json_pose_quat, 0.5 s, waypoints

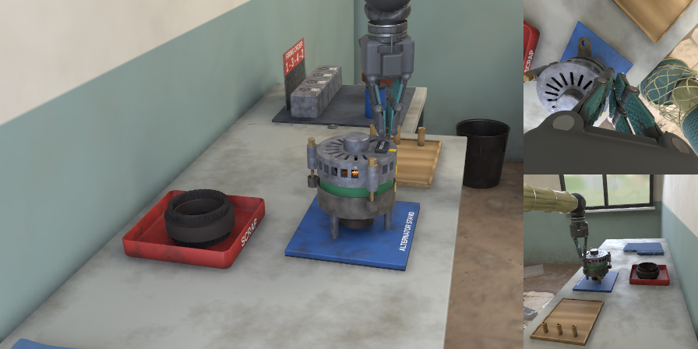R 685 -172 945, 0 0 -100, -100 1 0, 8. Camera 893 836 1318, 1 -91 -41, -100 2 -6
{"arm": {"position": [0.685, -0.172, 0.945], "rotation": [0.001, -0.702, 0.712, 0.000], "gripper": 0.008}}

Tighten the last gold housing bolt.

{"arm": {"position": [0.685, -0.172, 0.946], "rotation": [0.001, -0.756, 0.654, 0.000], "gripper": 0.020}}
